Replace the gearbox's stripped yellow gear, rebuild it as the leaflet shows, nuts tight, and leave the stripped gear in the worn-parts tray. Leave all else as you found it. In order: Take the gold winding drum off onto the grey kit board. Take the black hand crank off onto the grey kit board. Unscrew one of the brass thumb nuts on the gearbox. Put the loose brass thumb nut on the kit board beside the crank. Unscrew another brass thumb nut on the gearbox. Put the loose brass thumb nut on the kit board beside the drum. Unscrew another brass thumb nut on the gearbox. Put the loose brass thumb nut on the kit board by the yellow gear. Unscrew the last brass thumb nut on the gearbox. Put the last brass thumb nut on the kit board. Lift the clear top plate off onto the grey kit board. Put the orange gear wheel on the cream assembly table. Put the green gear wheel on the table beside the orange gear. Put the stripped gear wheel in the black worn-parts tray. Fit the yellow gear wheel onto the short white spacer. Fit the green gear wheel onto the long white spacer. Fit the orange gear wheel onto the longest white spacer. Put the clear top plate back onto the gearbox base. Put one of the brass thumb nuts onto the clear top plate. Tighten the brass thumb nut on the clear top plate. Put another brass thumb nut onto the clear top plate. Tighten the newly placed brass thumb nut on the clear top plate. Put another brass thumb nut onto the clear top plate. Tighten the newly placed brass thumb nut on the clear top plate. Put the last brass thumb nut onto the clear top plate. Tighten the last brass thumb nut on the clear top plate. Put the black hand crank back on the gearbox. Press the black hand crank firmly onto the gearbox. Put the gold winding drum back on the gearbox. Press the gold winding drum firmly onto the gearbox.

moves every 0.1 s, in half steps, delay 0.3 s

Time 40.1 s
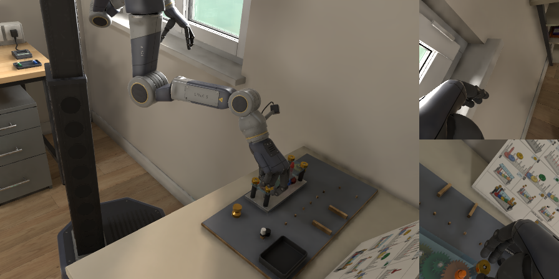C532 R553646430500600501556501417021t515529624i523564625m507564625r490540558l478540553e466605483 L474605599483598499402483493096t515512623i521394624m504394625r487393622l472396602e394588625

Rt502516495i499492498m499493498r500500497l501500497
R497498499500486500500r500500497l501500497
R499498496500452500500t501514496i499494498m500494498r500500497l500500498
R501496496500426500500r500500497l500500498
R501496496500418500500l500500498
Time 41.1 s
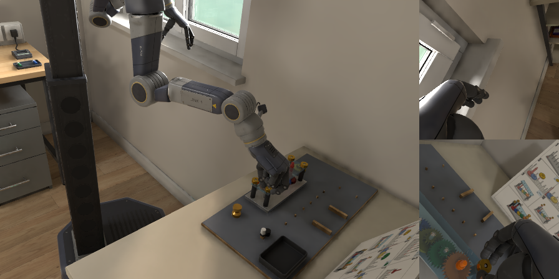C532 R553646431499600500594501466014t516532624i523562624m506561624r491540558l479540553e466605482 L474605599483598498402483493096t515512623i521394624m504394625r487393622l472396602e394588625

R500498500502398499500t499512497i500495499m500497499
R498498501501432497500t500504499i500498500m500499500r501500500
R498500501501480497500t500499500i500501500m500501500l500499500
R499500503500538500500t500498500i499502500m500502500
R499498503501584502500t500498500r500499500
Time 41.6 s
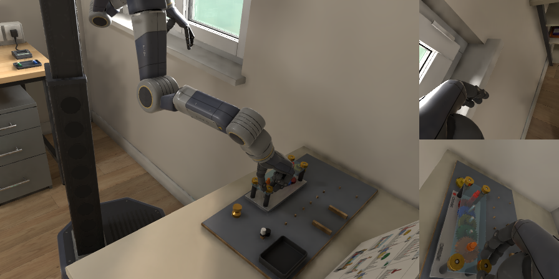C532 R553646430500600499588500548015t516532624i523562625m506562624r490541557l478541552e475601465 L474605599483598499402483493096t515512623i521394624m504394625r487393622l472396602e394588625

R499496503500600500500
R501496502499600498500
R502496499499594498500i500499500e476508551
R501496497500588500500
R501496497500586500500
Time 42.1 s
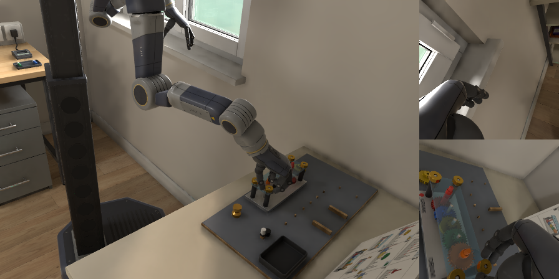C532 R553646431499600500598501481019t516529624i522564625m506564624r491540557l478540552e467605479 L474605599483598499402483493096t515512623i521394624m504394625r487393622l472396602e394588625

R499500498498584501500
R496504501498584501500e521498505
R496502501497566499500
R499500503498530501500
hold
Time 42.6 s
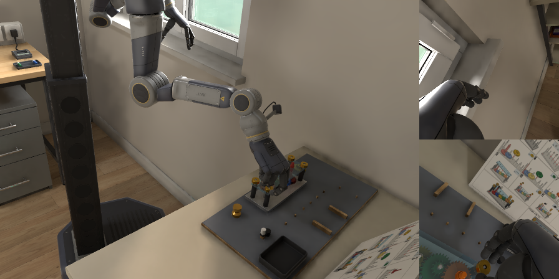C532 R553646430500600501553501415020t516529624i523563625m506564624r491540557l478540552e467605484 L474605599483598499402483493096t515512623i521394624m504394625r487393622l472396602e394588625

R498500501
R498500501500500500500
hold
hold
hold
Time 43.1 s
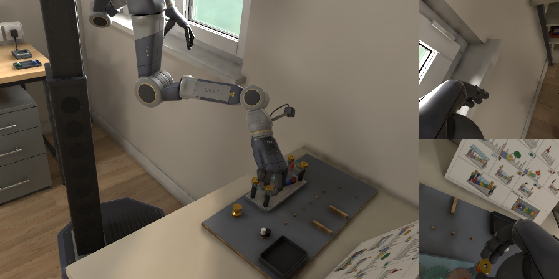C532 R553646431500600500541500409019t516529624i523563625m506564624r491540557l478540552e469605484 L474605599483598499402483493096t515512623i521394624m504394625r487393622l472396602e394588625

Rt499503500i501499500m500498501r499501509l501499508
R497500499502498499500i501500500m501500500r499501508
Rt500508498i500497499m500497499r499501505l500500504
R497500499500494500500t501511497i500495499m500496498r500500497l500501498
R499498498500464500500r500500497l501500497
R499496496500432500500t500510497m500495498r500500497l501501498
R501494496500420500500t500511497i499495499r500500497l501501498
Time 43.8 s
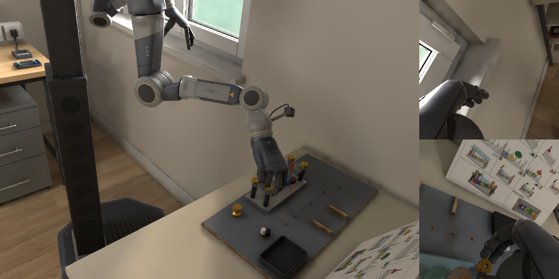C532 R553646431500600500542500409016t516532624i523563625m506563625r490541564l479539558e469605484 L474605599483598499402483493096t515512623i521394624m504394625r487393622l472396602e394588625

R501494497499418498500t500512496i499494498m500495498l500500498
R503494497499416498500r500501497l500500498e504498477
R502496499499410498500t500513496i499494498r500501497l500500498e513496455
R500496500501404497500l500501498
R500496500502398499500
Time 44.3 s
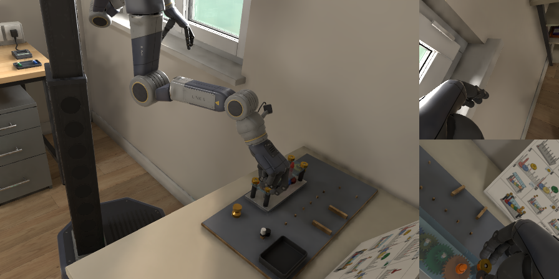C532 R553646431499600500589501454014t516532624i524561625m506562624r490540560l479540554e466605483 L474605599483598499402483493096t515512623i521394624m504394625r487393622l472396602e394588625

R498498501502394499500m500496499r500501499
R498498501501420497500t500506498i500498499m500498499
R498500501t500499500i500501500m500501500r500500501l500500501
R498498501501522502500t500498500i500502500m500502500r500499501
R498496501501572502500t499498500i500502500m500503500
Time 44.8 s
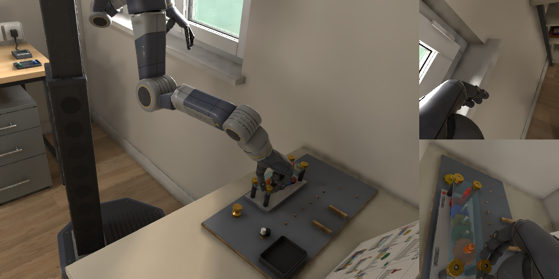C532 R553646431500600499591500543014t516532624i524561625m506561624r490542557l478541552e476601467 L474605599483598499402483493096t515512623i521394624m504394625r487393622l472396602e395588625

R499496503500598500500
R499496503500602500500i500501500
R501496502499598498500
R501498497499590498500t500499500i500502500r500500502l501499502e482504538
R501498497500586500500i500501500
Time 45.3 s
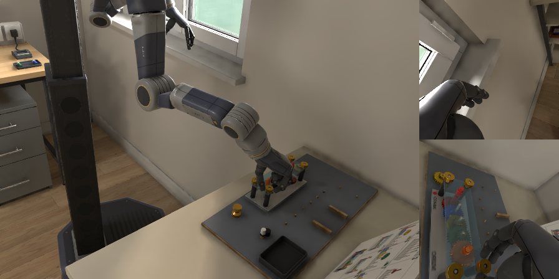C532 R553646431499600500600501496020t516529624i524563625m506564624r490541558l478541553e468605479 L474605599483598499402483493096t515512623i521394624m504394625r487393622l472396602e395588625

R499500498500584500500l500500501
R497500497498586501500r500500501l500500501e522498507
R497500499498574501500t499502500m500500501r500499506l500499505
R498502505498538501500t499504499
Rt500509498i499497499m500497499r500500502l501500501
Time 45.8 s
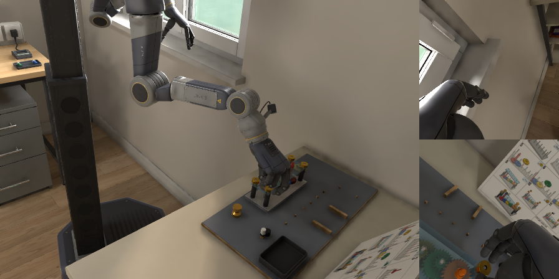C532 R553646430500600501563501422022t516528624i524565625m506564624r490541560l478540554e467605485 L474605599483598499402483493096t515512623i521394624m504394625r487393622l472396602e394588625

Rt501513497i499495499m500495498r500500497l501501497
R497500499500486500500i499495499r500500497l501500497
R499498498500454500500t501511497i499496499m499496498r500500497l500500498
R501496496500426500500i499495499m499495499r500500497l500500498
R501496496500418500500l500500498
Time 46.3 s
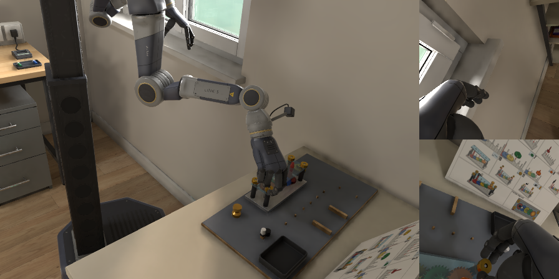C532 R553646431500600500543500410015t515532623i523563624m507563624r491540563l479540556e468605485 L474605599483598499402483493096t515512623i521394624m504394625r487393622l472396602e394588625

R503496497500418500500t500511497r500500497l500501498e499500481
R503496497502414499500l500501498e506498464
R501496497501408497500
R500498500501402497500t499512496i500496499m501497499r499501498l500501498e529490445
R500498500502398499500
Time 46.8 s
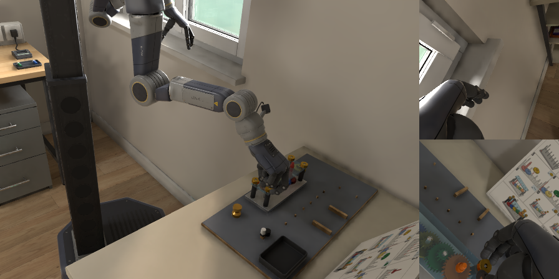C532 R553646431498600500591501458014t516532624i523562625m506561624r491540559l479540553e466605482 L474605599483598498402483493096t515512623i521394624m504394625r487393622l472396602e394588625

R497500499500398500500t499510497i500497499m500498499r500501499
R498500501501432497500t500504499i500499499m499499499r500500501l500500501
R498502501502480499500t500499500i499500500m499500500l500499501
R499500503501538502500t500498500i499502500m500502500r500499501
R499498503501584502500t500498500
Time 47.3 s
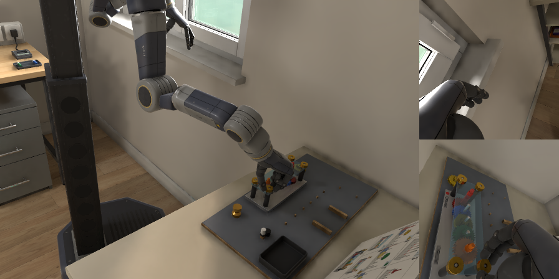C532 R553646430500600499589501545015t516532624i524562625m506561625r490541557l478541551e476601466 L474605599483598499402483493096t515512623i521394624m504394625r487393622l472396602e394588625

R498496501500600500500t500499500m500502500
R501496502499602498500
R500496500499596498500e474508552
R501496497499588498500i500499500
R501496496500586500500
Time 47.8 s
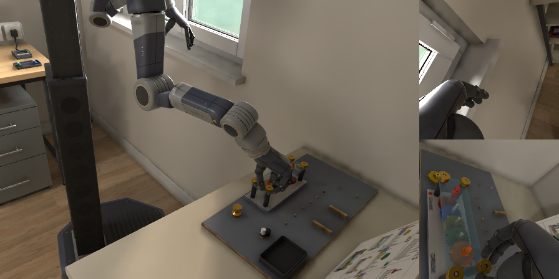C532 R553646431499600500600501491020t516529624i523564625m506563624r490540558l478540552e467605479 L474605599483598499402483492096t515512623i521394624m504394625r487393622l472396602e394588625

R497500499500586500500
R496504501498586501500e523498504
R496504501498566501500
R499500503498530501500
Ri500501500m500501500r500500501l501500501
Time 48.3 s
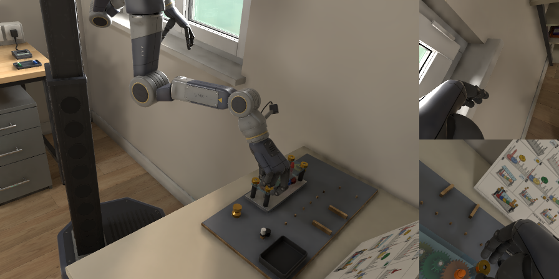C532 R553646431500600501559501419020t516528624i523563625m505564624r490540558l478540552e467605484 L474605599483598499402483493096t515512623i521394624m504394625r487393622l472396602e394588625

hold
Rt499500501i501502501m501501501r500500506l500499505
Rt499501500i501502501r500500507l500499507
Rt499505499i501499500m501498500r500501505l500499505
R498500501502498499500t499503500i500497500m500497500r500501503l501500503
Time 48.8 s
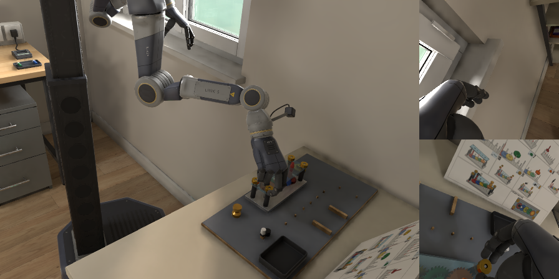C532 R553646431500600500540500409020t516529624i523564625m505565624r490540559l479540553e469605484 L474605599483598499402483493096t515512623i521394624m504394625r487393622l472396602e394588625

Rt500504499i500498499m500498499l501500500
R497498499500476500500t501509498i499497499m500497499r500500498l500500498
R499498496500442500500m500497498l500500497
R499494496500424500500r500500497
R501494496499418498500t500509497i500496499m500496498r500500497l501501497
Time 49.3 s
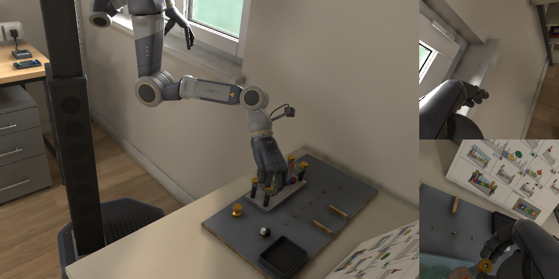C532 R553646431500600501544501410017t515531624i524563625m506563625r490540566l479539559e468605484 L474605599483598499402483493096t515512623i521394624m504394625r487393622l472396602e394588625

R503496497499416498500t499510497i500495499e501500480
R503494497499414498500t499512496i500494498m500495498r500500497l501501498e508498463
R501494497501408497500t500513496i499496499r499500497l500500498
R500496500501400497500i499496499m499496499l500500498
R500496500501396497500r500501497l500500498e543480425
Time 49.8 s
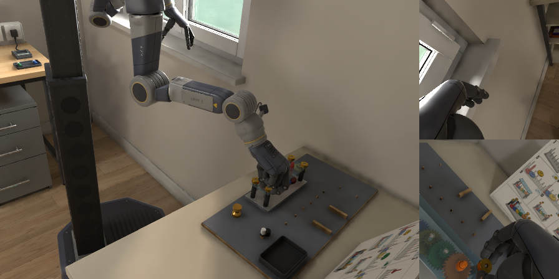C532 R553646431498600500593501463015t516532624i523562625m507562624r491540561l479540555e467605481 L474605599483598499402483493096t515512623i521394624m504394625r487393622l472396602e395588625

R499498498502406499500t500509497i500497499m500497499r500501499
R497498499500446500500t500502500i500499500m501500500r500500501l500500501
R499498503500498500500t500499500i500501500m501501500
R499498503500554500500t499498500i500502500m500502500
R498496501500592500500
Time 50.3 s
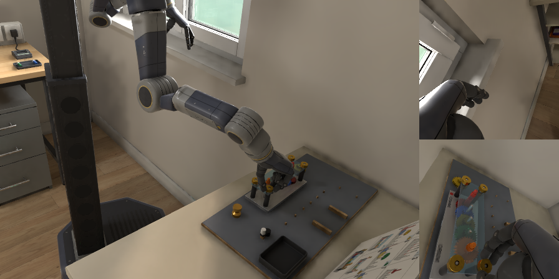C532 R553646430499600500588501547015t516532624i524562625m506562624r490541558l479540552e476601466 L474605599483598499402483493096t515512623i521394624m504394625r487393622l472396602e394588625

R498496501502602499500i500501500
R501496502499600498500
R502498499500592500500i500499500e479506548
R501498497500586500500
R499498498498586501500
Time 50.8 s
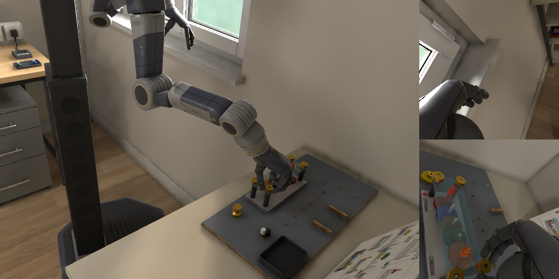C532 R553646431499600501599501485019t515530624i524564625m506564624r490540559l478540554e467605480 L474605599483598499402483492096t515512623i521394624m504394625r487393622l472396602e394588625

R497498497498588501500
R497500499497584499500t500499500i500499501m500498501r500500507l501499506e527498503
R498500501497554499500t500503499i500500501m500500501
R499502503t501509498i500498499m500498499r500500503l500500503
R498502501t501515497i499494498m500495498r500500497l500500497
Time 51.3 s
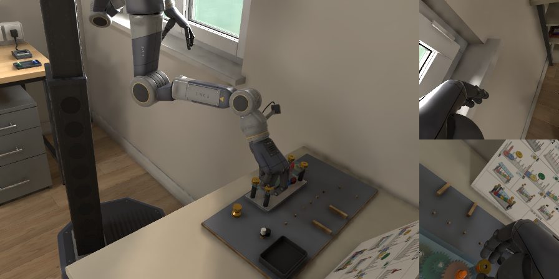C532 R553646430499600501555501416020t515529624i524563625m506564624r490540559l478540554e468605484 L474605599483598499402483493096t515512623i521394624m504394625r487393622l472396602e394588625

R498500501500496500500t501514497r500500497l501500497
R499498498500466500500m500495498r500500497l501501498
R501498496501434502500i499493498m500494498r500500497l501501498
R501496496500420500500t501512496l500500498
R501496497499418498500i499494498r500500497l500500498
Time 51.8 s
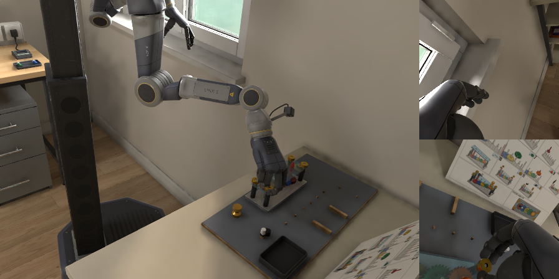C532 R553646431500600500546500411014t515533624i523562625m506562625r490540562l479539556e468605485 L474605599483598498402483493096t515512623i521394624m504394625r487393622l472396602e394588625

R503496497501416497500m499496498r500501497l500500498e504498477
R502496499502412499500e514496457
R500498500500406500500t501514496l500501498
R500498500499398498500
R497498499501394497500r499501499
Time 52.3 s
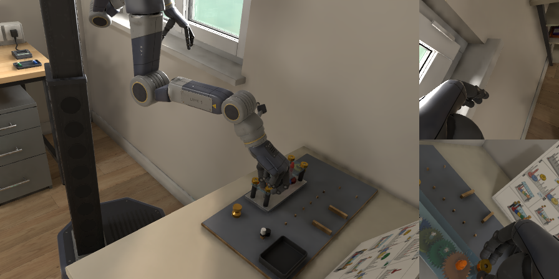C532 R553646431499600500595501468014t515532624i523561625m506561624r490541558l479540553e467605480 L474605599483598498402483493096t515512623i521394624m504394625r487393622l472396602e394588625

R497498499502418499500t500507498i500497499m500498499r500501500
R498500501502460499500t500499500i500499500m500499500r500500501l500499501
R499500503502514499500t500498500i500501500m500501500r500499501
R499498503501568502500t499497500i500502500m500503500
R498498501501598502500
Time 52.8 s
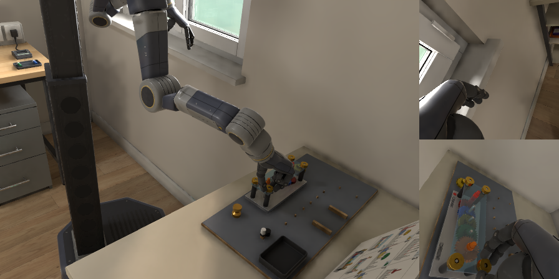C532 R553646430500600499588501548015t516532624i524562625m506561624r490542557l478541551e477601467 L474605599483598499402483493096t515512623i521394624m504394625r487393622l472396602e394588625

R499496503500602500500
R501496502499598498500
R501496497499592498500i500501500m500501500r500500502l501500502
R501496496500586500500t500499500m500501501e494502524
R499500498500584500500i500501500
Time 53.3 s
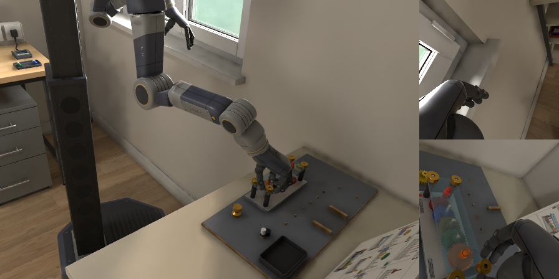C532 R553646431499600500598501479021t515528624i524564625m506564624r490541558l478540552e467605481 L474605599483598499402483492096t515512623i521394624m504394625r487393622l472396602e394588625

R497504503498584501500r500500502l500500502
R496504501498576501500
R496502501498544501500i500501500m500501500r500500503l500499502
R498500501498514501500r500500503l501499503
Rm501501500
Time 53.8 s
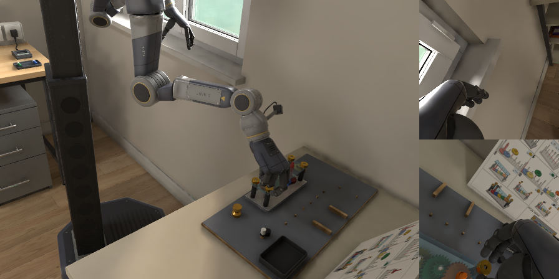C532 R553646431500600501552500415023t515528624i524565625m506565625r490541561l479540555e468605484 L474605599483598499402483493096t515512623i521394624m504394625r487393622l472396602e394588625

Rr500500502l500500502
Rt500504500i500496500m500496500r500500502l500500502
Rr500500502
hold
R497500499502498499500t500503499i499500500m500499499
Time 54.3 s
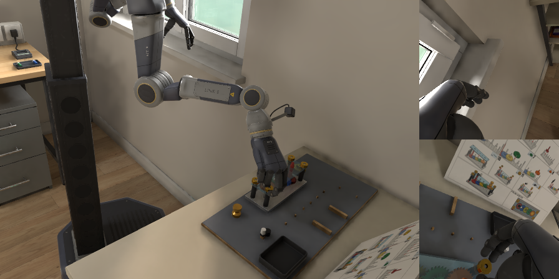C532 R553646431500600500541500409023t515528624i524566625m506566625r490540564l479539558e469605484 L474605599483598499402483493096t515512623i521394624m504394625r487393622l472396602e394588625

R497498499502490499500t501508498i499498499m500497498r500500498l500500498
R497498499500460500500t501513496i499495498m500495497r500500497l501500497
R499496496500430500500
R499494496500420500500m500495499r500500497l501501497
R501494496499418498500m500495499r500500497
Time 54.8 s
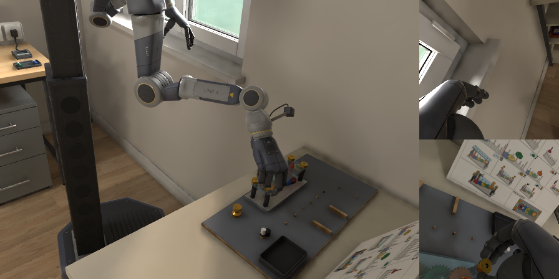C532 R553646431500600501548501412016t515532624i523563625m506562624r490540565l479539559e467605484 L474605599483598499402483493096t515512623i521394624m504394625r487393622l472396602e394588625

R503494497499416498500l500500498e509498478
R502494499499410498500i500495499r500500497l500500498
R499496498499404498500e529492447
R500496500502398499500t499512496r500501497l500501498
R497498499502394499500t499511497r500500498
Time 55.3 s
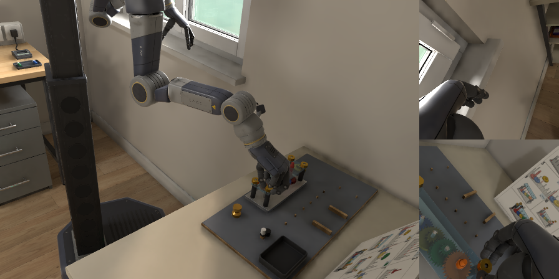C532 R553646431499600500596501471015t516532624i523562624m506561625r490540561l479539555e468605481 L474605599483598498402483493096t515512623i521394624m504394625r487393622l472396602e394588625

R498498501502424499500t500505499i499498500m500498500r500500499
R498500501t500499500i499500500m500501500r500499501l500499501
R498498501500528500500t500498500i500502500m500502500
R498498501500578500500t500498500i500502500m500503500r500500501
R498496501500598500500m500502500
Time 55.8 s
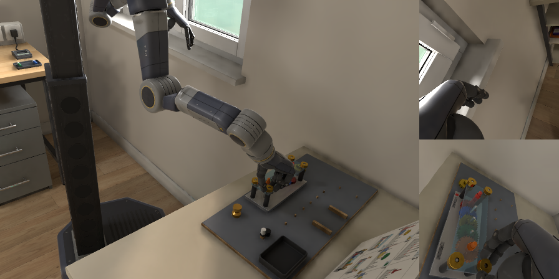C532 R553646430500600500587500549015t516531624i524562625m506561625r491541558l479540553e477601466 L474605599483598499402483493096t515512623i521394624m504394625r487393622l472396602e394588625

R499494503500600500500
R501496502500596500500
R501498497500590500500t499500500i500501500m500502500r500500502l501500502
R501500497500586500500t499499500l500500503
R499500498498586501500l500500502e507500512
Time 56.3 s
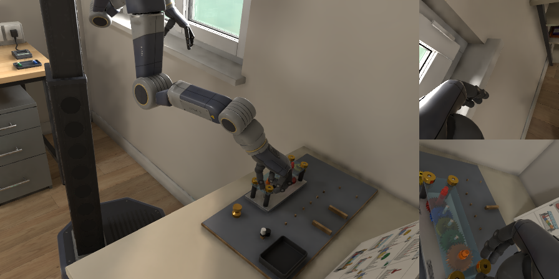C532 R553646431499600500597501476020t516529624i523564625m506564625r491540559l479539554e466605481 L474605599483598499402483492096t515512623i521394624m504394625r487393622l472396602e394588625

R497500499498586501500r500500502l500500502
R498500501498570501500t500501500i500501500r499500505l500500504e527498505
R496502501498536501500t500505499i500499500m500498500r499500504l500500503
R497502503t501510498i500496499m500496499r500501500l500501499
R496502501t501514496i499494498m500494498r500500497l501501497
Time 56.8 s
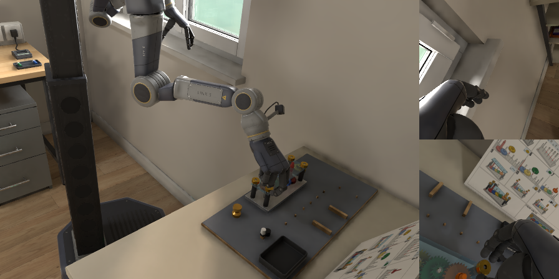C532 R553646430500600501549501413022t515528624i523565625m506566625r491540562l479539557e469605484 L474605599483598499402483493096t515512623i521394624m504394625r487393622l472396602e394588625

R497500499500482500500r500500497
R499498496500448500500i499495499m500496499r500500497l501501498
R501496496500424500500r500500497l500500498
R501496496500418500500l500500498
R503496497499416498500r500501497l500500498e501500485
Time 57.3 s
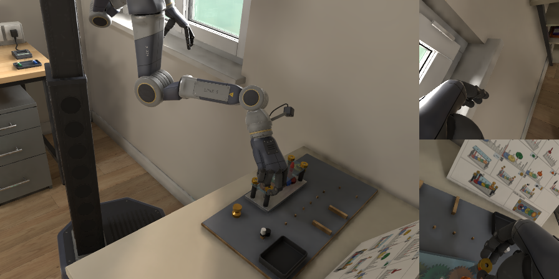C532 R553646431500600500551500414015t516533623i523563624m506562624r490540562l479540556e467605485 L474605599483598498402483492096t515512623i521394624m504394625r487393622l472396602e394588625

R503496497501414497500t500511497i500494499r500501497l500501498e509498467
R501496497502408499500
R500496500499402498500t500512497r500501498l500501498e533490443
R500498500499396498500
R497500499502400499500t500510497i499497499
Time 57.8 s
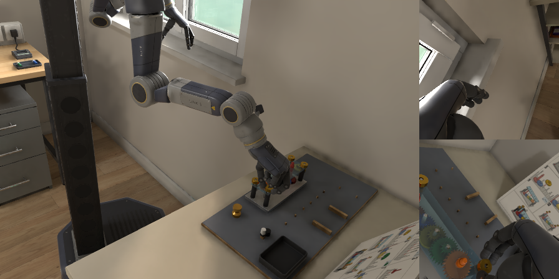C532 R553646431499600500597501476014t516532623i524562625m506562624r490541558l478541553e468605479 L474605599483598498402483493096t515512623i521394624m504394625r487393622l472396602e395588625

R498500501502436499500t500503499i500499499m500499499l500500501
R498500501501484497500t500499500i500501500m500501500r500499501
R499500503500542500500t500497500i500502500m500502500
R498498501500588500500m500503500
R498494501500602500500m500502500
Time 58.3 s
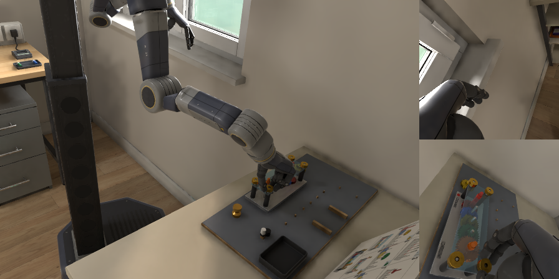C532 R553646430499600499587501549015t516531624i524562625m506562624r490542556l478542552e476601467 L474605599483598499402483493096t515512623i521394624m504394625r487393622l472396602e395588625

R501494502499600498500
R502496499499594498500i500502500r500500502l501498502
R501496496499588498500t499499500m500501501r500498503l501498503e488502532
R501496496500586500500r500499505l500500503
R500500500498584501500r500501503l500500503
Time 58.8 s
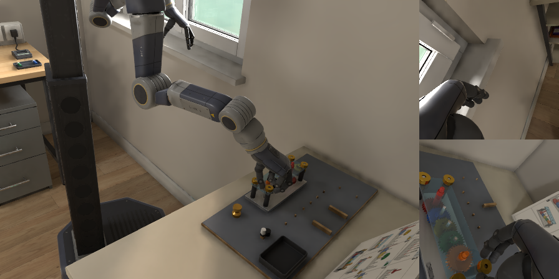C532 R553646431499600500596501471020t516529624i524564625m506564624r490541557l478541553e466605482 L474605599483598499402483492096t515512623i521394624m504394625r487393622l472396602e395588625

R496504501498584501500r500501503
R496502501497562499500e522498503
R498500501498526501500r500500502l500500501
R498500501500506500500m500501500r500500502l500500501
R497500499l500500501
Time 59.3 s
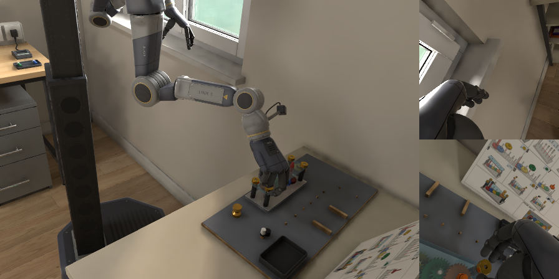C532 R553646431500600500546500411023t515528624i524566625m506566625r491541563l478540557e469605484 L474605599483598499402483493096t515512623i521394624m504394625r487393622l472396602e394588625

Rt500499500m500499500r500500502l501499502
Rt500503500i500496500m500496500
R498498501501498502500
hold
R498498501500498500500t500501500i499500500
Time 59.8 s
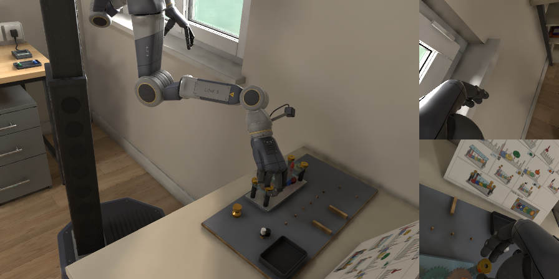C532 R553646431500600500540500408023t515528624i524566625m506566625r491540566l479539559e469605484 L474605599483598499402483493096t515512623i521394624m504394625r487393622l472396602e394588625

R497498499500476500500t500506499i499497499m500497499r499500498l500500499
R499498498502442499500t501511497i499495498m500494498r499500497l500500497
R499496496502424499500t501510497m500495498
R499494496499418498500t501511497r500500497l501500497
R501494497499416498500i499495499m500496498r500500497l501501497e502500482
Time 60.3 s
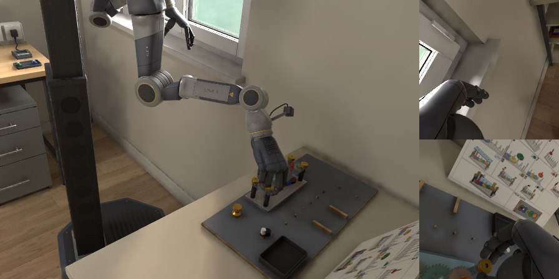C532 R553646431499600500553501415016t515531624i523563625m506562625r490540565l479539559e467605485 L474605599483598499402483493096t515512623i521394624m504394625r487393622l472396602e394588625

R502496499499414498500t500512497i499493499m500494498e510498464
R502496499499408498500r500500497l500500498
R500496500500400500500t500513496i499494498m500495498l500500498
R498498501500396500500t499511496i499496498m500496498r500501497l500500498e545480426
R496498501502406499500t499507498i500497499m500498499r500500499
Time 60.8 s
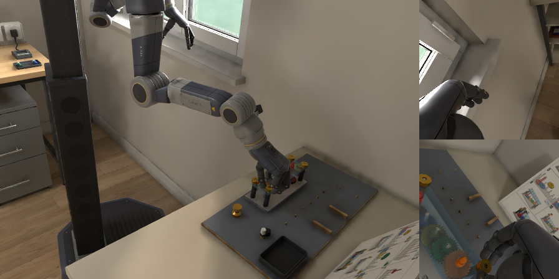C532 R553646431499600500598501479014t516531624i523561625m506561625r490540561l479540555e469605479 L474605599483598499402483493096t515512623i521394624m504394625r487393622l472396602e395588625

R496500499502446499500t500502500i500499500m500499500r500500501l500500501
R498500501502498499500t500499500i500501500m500501500
R496498501500554500500t500498500i500502500m500502500
R496498501500592500500t500497500i500503500m500504500
R499496503500602500500
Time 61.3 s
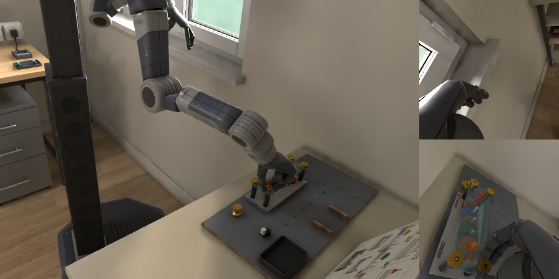C532 R553646430500600500588500548016t516530624i524562625m506561625r490540559l478540553e476601467 L475605599483598499402483493096t515512623i521394624m504394625r487393622l472396602e394588625

R501496502500598500500
R501496497500592500500i500502500m500501500r500500502l500500502
R501498497498588501500t499500500m500501500r500501503l501499504e489504528
R499500498498586501500m500501500r500500504
R497500499498586501500r500501503
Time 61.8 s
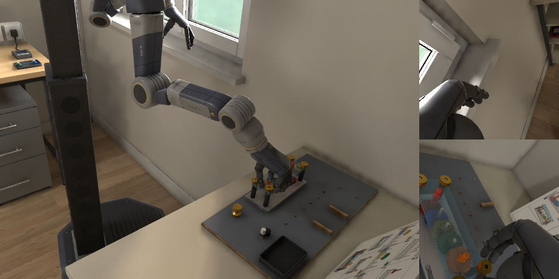C532 R553646431499600501594501467022t516527624i524565625m506565625r490540560l478540554e466605482 L474605599483598499402483493096t515512623i521394624m504394625r487393622l472396602e394588625

R497500497498582501500t500504500i500497500m500497500r500500503l500500502e529496504
R498500501498552501500i500499500m500499500
R498504505500518500500t501508498i500497499m500497499r500499500l500501500
Rt501512497i499495499m500495498r500500497l501500497
R497500499500496500500t501514496i499494499m500494498l501500497
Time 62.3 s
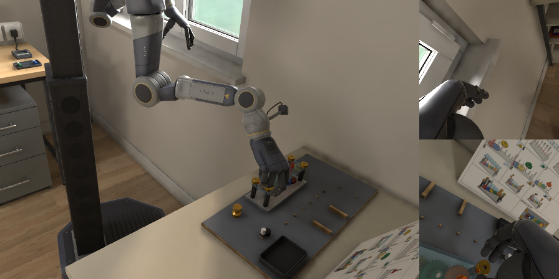C532 R553646430500600500544500410021t515528624i524565625m506565625r490541565l479539559e469605485 L474605599483598499402483493096t515512623i521394624m504394625r487393622l472396602e394588625

R499498498500466500500i499495499r500500497l501500497
R499496496500434500500i499495498m499494498r500500497l500500498
R501496496500420500500l500500498
R501496497500418500500t500512496r500500497l500500498
R501496497499416498500i500495499m500496499l500501498e504500477
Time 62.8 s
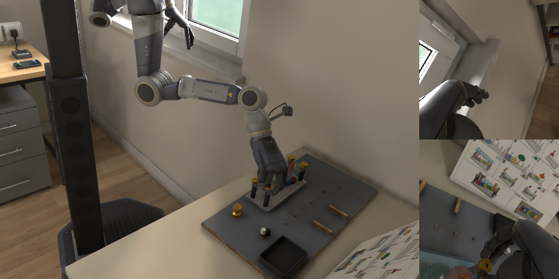C532 R553646431500600501557501418015t516533624i523562625m507562624r490540562l479539556e466605485 L474605599483598498402483493096t515512623i521394624m504394625r487393622l472396602e394588625

R502496499499410498500r500501497l500501498e512498457
R501496497499406498500
R500496500502400499500
R500498500502394499500r499501499l500501499
R498500501502416499500t500506498i500498499m500498499
